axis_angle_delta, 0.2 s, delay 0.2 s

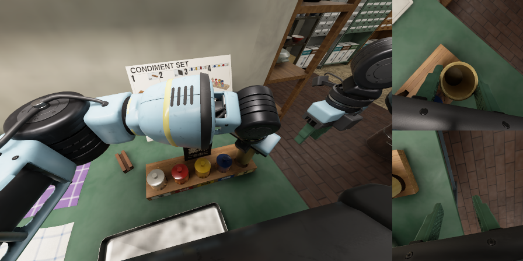R 377 -392 160, 0 -1 -100, 7 -100 1, 48. L 405 -230 130, 25 -39 -89, -85 -53 0, 49. Base. Head -12 48. Camera 206 -16 462, 65 -14 -74, -21 -98 0

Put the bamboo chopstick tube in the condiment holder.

right position: 0.0 0.0 0.0
left position: -0.1 0.0 -1.5; gripper: 4.5
base: 0.0 0.0 0.0
